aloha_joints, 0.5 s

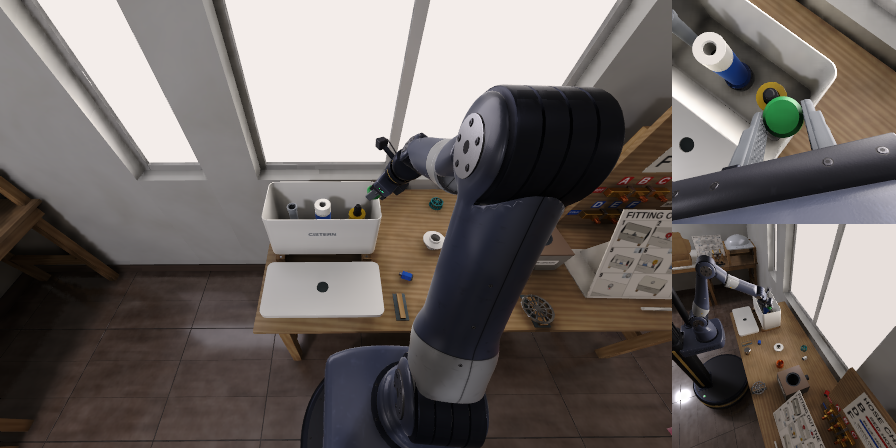R joints 4 29 92 32 40 101, 571 42 278, 40 31 -86, 78 -61 14, 39. Torso joints 532. Base. Camera 17 154 802, 63 0 -77, 0 -100 0
[0.067, 0.507, 1.606, 0.557, 0.696, 1.755, 0.35, 0.532, 0.000, 0.000, 0.000]

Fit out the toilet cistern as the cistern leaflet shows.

[-0.003, 0.607, 1.620, 0.763, 0.569, 1.847, 0.25, 0.532, 0.000, 0.000, 0.000]
